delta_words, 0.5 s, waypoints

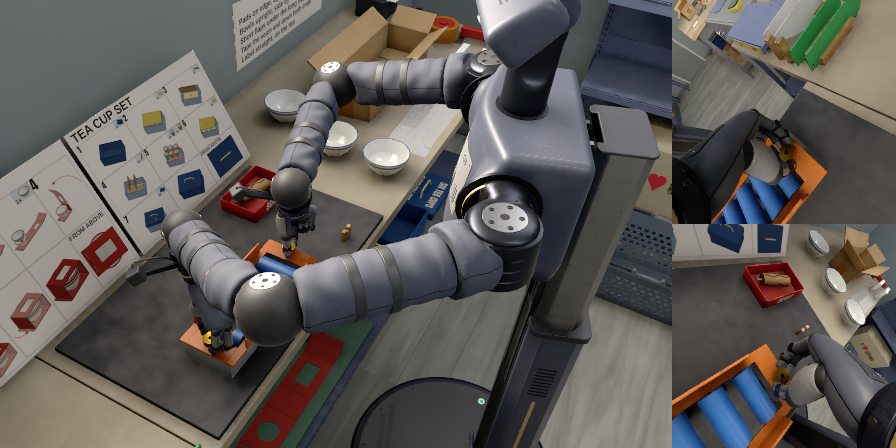R -67 971 984, -1 98 -19, 6 19 98, 21, tips 15 28 124, 24 64 126, 6 64 126, -10 43 56, -22 42 51. L -194 971 742, -12 98 14, -65 -19 74, 20, tips 15 -27 124, 24 -63 126, 6 -61 126, -10 -43 56, -22 -42 51. Base. Camera 1055, 2 68 74, 100 -3 0

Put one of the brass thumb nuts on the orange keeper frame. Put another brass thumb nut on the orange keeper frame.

R left 2 up 4 near 1 tipnear 4 ccw 44 tipright 2 open 12t500494500i500506500m500507500r500499502l500499502 L left 1 up 3 away 2 tipaway 2 ccw 44 tipleft 4 open 12t500506500i499492500m500492500r500501502l501501502 B500500500
